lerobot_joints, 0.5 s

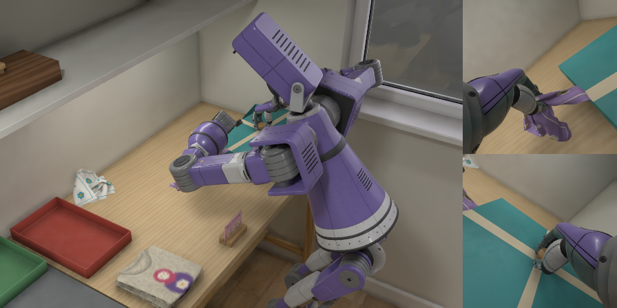R joints 126 101 -120 132 42 -50 60, 394 -369 122, 4 3 -100, 98 -17 3, 13, tips 17 37 122, 21 61 124, 4 69 124, -13 63 122. L joints 93 11 -84 100 30 -83 74, 498 -108 114, 3 -2 -100, -97 24 -4, 0, tips 16 -39 125, 22 -52 126, 8 -50 126, -13 -47 122. Torso joints 426. Base. Camera -444 1368 1281, 41 -73 -55, -87 -49 0
{"right_j1.pos": 126.4, "right_j2.pos": 100.7, "right_j3.pos": -120.1, "right_j4.pos": 132.3, "right_j5.pos": 42.2, "right_j6.pos": -50.0, "right_j7.pos": 59.9, "right_grip.pos": 14, "right_thumb_x.pos": 16.6, "right_thumb_y.pos": 36.8, "right_thumb_z.pos": 121.9, "right_index_x.pos": 21.3, "right_index_y.pos": 61.4, "right_index_z.pos": 124.0, "right_middle_x.pos": 3.8, "right_middle_y.pos": 68.7, "right_middle_z.pos": 123.7, "right_ring_x.pos": -12.6, "right_ring_y.pos": 62.7, "right_ring_z.pos": 121.5, "left_j1.pos": 93.1, "left_j2.pos": 10.7, "left_j3.pos": -83.7, "left_j4.pos": 100.3, "left_j5.pos": 30.4, "left_j6.pos": -83.4, "left_j7.pos": 73.6, "left_grip.pos": 0, "left_thumb_x.pos": 16.5, "left_thumb_y.pos": -39.1, "left_thumb_z.pos": 124.9, "left_index_x.pos": 21.8, "left_index_y.pos": -51.5, "left_index_z.pos": 126.0, "left_middle_x.pos": 8.2, "left_middle_y.pos": -49.6, "left_middle_z.pos": 126.2, "left_ring_x.pos": -12.9, "left_ring_y.pos": -46.6, "left_ring_z.pos": 121.7, "t1.pos": 425.6, "forward.pos": 0.0, "left.pos": 0.0, "turn_left.pos": 0.0}

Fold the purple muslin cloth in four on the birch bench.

{"right_j1.pos": 126.1, "right_j2.pos": 100.6, "right_j3.pos": -120.8, "right_j4.pos": 131.7, "right_j5.pos": 41.7, "right_j6.pos": -49.7, "right_j7.pos": 60.2, "right_grip.pos": 0, "right_thumb_x.pos": 14.6, "right_thumb_y.pos": 58.8, "right_thumb_z.pos": 112.9, "right_index_x.pos": 20.3, "right_index_y.pos": 49.4, "right_index_z.pos": 120.0, "right_middle_x.pos": 4.8, "right_middle_y.pos": 56.7, "right_middle_z.pos": 119.7, "right_ring_x.pos": -13.6, "right_ring_y.pos": 62.7, "right_ring_z.pos": 121.5, "left_j1.pos": 90.2, "left_j2.pos": 10.9, "left_j3.pos": -85.4, "left_j4.pos": 98.0, "left_j5.pos": 27.1, "left_j6.pos": -80.6, "left_j7.pos": 73.8, "left_grip.pos": 0, "left_thumb_x.pos": 19.1, "left_thumb_y.pos": -73.5, "left_thumb_z.pos": 106.7, "left_index_x.pos": 18.7, "left_index_y.pos": -29.3, "left_index_z.pos": 115.0, "left_middle_x.pos": 4.7, "left_middle_y.pos": -37.4, "left_middle_z.pos": 119.4, "left_ring_x.pos": -12.8, "left_ring_y.pos": -47.4, "left_ring_z.pos": 121.6, "t1.pos": 425.3, "forward.pos": -0.1, "left.pos": 0.0, "turn_left.pos": 0.0}
